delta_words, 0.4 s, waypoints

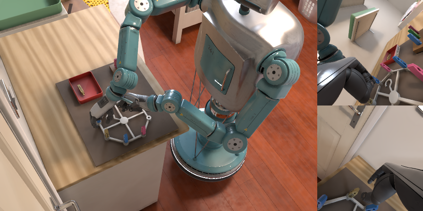R -155 1133 681, -3 100 -5, -88 -6 -48, 18, tips 15 24 124, 15 70 126, 7 44 74. L -74 1143 753, -49 87 -1, 85 47 -24, 0, tips 21 -44 80, 17 -47 124, 6 -44 74. Base. Camera 1245, 5 82 56, 100 -6 0

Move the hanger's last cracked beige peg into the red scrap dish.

R right 16 down 5 near 7 tipaway 2 tipleft 1 close 1t500500500i500500500m500500500 L right 0t500500500i500499500m500500501
